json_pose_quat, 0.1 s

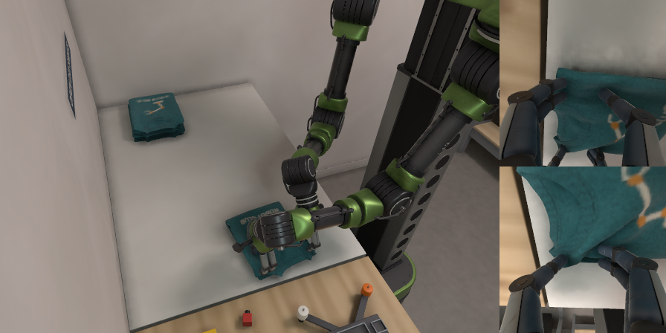R 447 118 838, 0 0 -100, -5 -100 0, 45, tips 0 -32 146, 12 31 146, -12 30 146. L 595 111 834, 0 0 -100, -5 -100 0, 46, tips 0 32 146, 12 -31 146, -12 -31 147. Base. Camera 951 625 1791, -38 -62 -69, -86 50 2
{"right": {"position": [0.447, 0.118, 0.838], "rotation": [0.002, -1.000, 0.023, -0.001], "gripper": 0.045, "thumb": [0.000, -0.032, 0.146], "index": [0.012, 0.031, 0.146], "middle": [-0.012, 0.030, 0.146]}, "left": {"position": [0.595, 0.111, 0.834], "rotation": [0.000, 1.000, -0.026, -0.002], "gripper": 0.046, "thumb": [0.000, 0.032, 0.146], "index": [0.012, -0.031, 0.146], "middle": [-0.012, -0.031, 0.147]}, "base": [0.000, 0.000, 0.000]}

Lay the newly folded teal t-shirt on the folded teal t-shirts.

{"right": {"position": [0.447, 0.118, 0.836], "gripper": 0.046, "thumb": [0.000, -0.032, 0.145], "middle": [-0.012, 0.031, 0.146]}, "left": {"position": [0.596, 0.112, 0.832]}}
